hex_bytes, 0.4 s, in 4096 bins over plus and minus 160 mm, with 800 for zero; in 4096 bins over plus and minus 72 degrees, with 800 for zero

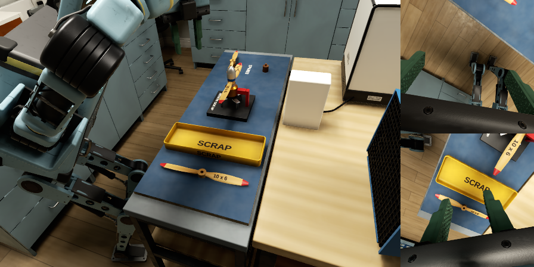R -55 278 642, 0 100 0, 93 0 36, 44. L -41 304 1051, 0 100 0, 2 0 -100, 110. Base. Camera 577, -6 67 74, 100 9 0

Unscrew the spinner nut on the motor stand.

8FB9FA9088007F4C0F9AA800800800800800800000800800800
